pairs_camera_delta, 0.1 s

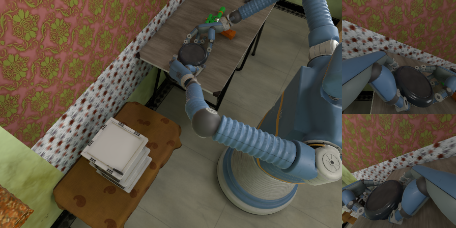R 166 -422 1619, -40 91 14, -88 -42 21, 118, tips 26 -1 199, 41 157 200, 11 128 199, -18 67 97. L 99 -314 1562, 36 -37 86, 89 41 -20, 122, tips 26 6 198, 41 -156 200, 11 -128 199, -19 -69 90. Camera 1587, 1 -49 -87

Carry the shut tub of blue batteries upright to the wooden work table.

R: position x=+2 y=+0 z=+1 rotation rx=-0.2 ry=-0.4 rz=-0.4 grip=+9 thumb thumb_x=+1 thumb_y=-5 thumb_z=+0 index index_x=+0 index_y=+3 index_z=+0 middle middle_x=+1 middle_y=+15 middle_z=+2 ring ring_x=+0 ring_y=-1 ring_z=+4 | L: position x=-3 y=+1 z=-1 rotation rx=+0.1 ry=-0.1 rz=-0.2 grip=-2 thumb thumb_x=-1 thumb_y=+0 thumb_z=+0 index index_x=+0 index_y=-1 index_z=+0 middle middle_x=-1 middle_y=+0 middle_z=+0 ring ring_x=+0 ring_y=+0 ring_z=+0
